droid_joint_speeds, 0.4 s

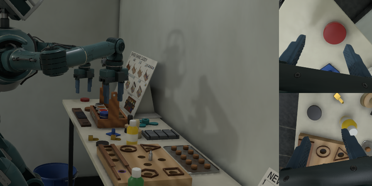R joints 104 67 -94 106 -83 96 -78, 430 -335 187, 1 0 -100, 89 46 1, 58. L joints 71 71 -75 95 84 -87 -36, 443 413 64, -1 -1 -100, 86 50 -1, 73. Torso joints 351. Base. Camera 28 -1975 574, 29 93 -21, 96 -29 5

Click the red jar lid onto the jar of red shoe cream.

[0.00, 0.00, 0.00, 0.00, 0.00, 0.00, 0.00, 0.47, -0.04, -0.02, -0.01, -0.15, -0.03, 0.05, -0.14, 0.34, 0.000, 0.000, 0.000, 0.000]
